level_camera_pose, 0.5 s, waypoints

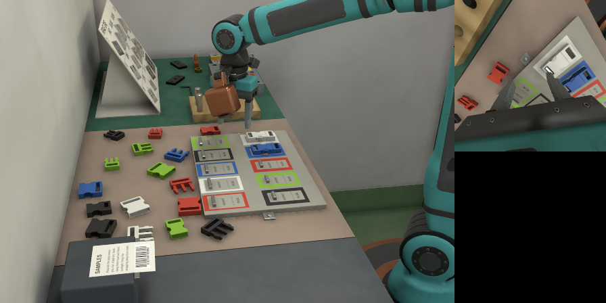R 14 558 1221, 1 100 0, 91 -1 -41, 64. Camera 614, 0 47 88, 100 1 0
R503639555501600500591499459064

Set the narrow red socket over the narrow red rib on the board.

R488642567500600500598500522064
